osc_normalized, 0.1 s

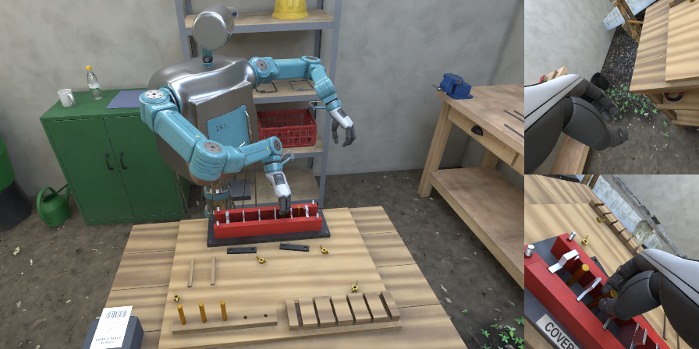R 432 -54 953, 3 -2 -100, 84 -55 4, 4, tips 15 37 124, 22 58 125, 4 55 125. L 421 331 1056, 0 0 -100, -100 0 0, 23, tips 15 -28 124, 22 -66 125, 5 -66 125. Base. Camera 1002 -763 1716, -57 60 -56, 74 67 -3

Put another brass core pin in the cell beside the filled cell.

[0.000, 0.000, -0.020, 0.000, 0.000, 0.000, 1.00, 0.000, 0.000, 0.000, 0.000, 0.000, 0.000, 0.000, 0.000, 0.000, 0.000, 0.000, 0.000, 0.000, 0.000, 0.000, 0.51, 0.000, 0.000, 0.000, 0.000, 0.000, 0.000, 0.000, 0.000, 0.000, 0.000, 0.000, 0.000]
